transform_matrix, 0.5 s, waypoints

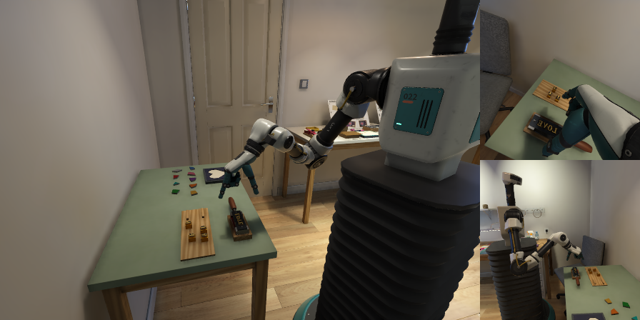R 418 -288 919, 7 25 -97, 96 -28 0, 72, tips 15 -12 123, 15 106 123, 6 43 74, -10 40 66, -21 39 60. Camera 721 270 1280, -45 -82 -36, -88 48 0
matrix: 0.267 0.961 0.068 0.418 0.929 -0.275 0.246 -0.288 0.256 -0.003 -0.967 0.919; gripper: 0.072; thumb: 0.015 -0.012 0.123; index: 0.015 0.106 0.123; middle: 0.006 0.043 0.074; ring: -0.010 0.040 0.066; little: -0.021 0.039 0.060

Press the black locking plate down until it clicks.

done
